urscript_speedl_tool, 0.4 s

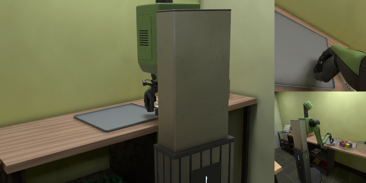R 54 442 1662, 0 100 0, -33 0 95, 29, tips 15 25 124, 24 68 125, 5 69 125, -10 40 60. Base. Camera 496, -1 21 98, 100 3 0

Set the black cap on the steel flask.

speedl(in_tool([-0.131, 0.081, -0.123, -0.01, -0.02, 0.60]), a=5)
rq_move(217)
set_thumb([0.000, 0.000, 0.000])
set_index([0.000, 0.000, 0.000])
set_middle([0.000, 0.000, 0.000])
set_ring([0.000, 0.001, -0.004])
set_base([0.000, 0.000, 0.000])
